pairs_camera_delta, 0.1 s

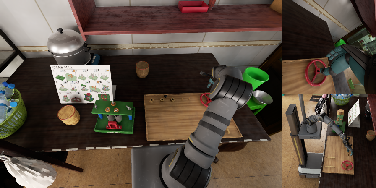R 470 -65 833, 0 61 79, 70 -57 44, 41, tips 13 13 104, 18 66 105, 4 66 106. Base. Camera 1543, 0 -61 -79

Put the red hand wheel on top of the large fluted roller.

position x=+8 y=+11 z=+12 rotation rx=+0.0 ry=-2.0 rz=-2.6 thumb thumb_x=+0 thumb_y=+0 thumb_z=+0 index index_x=+0 index_y=+0 index_z=+0 middle middle_x=+0 middle_y=+0 middle_z=+0 | base forward=+0 left=+0 turn_left=+0.0
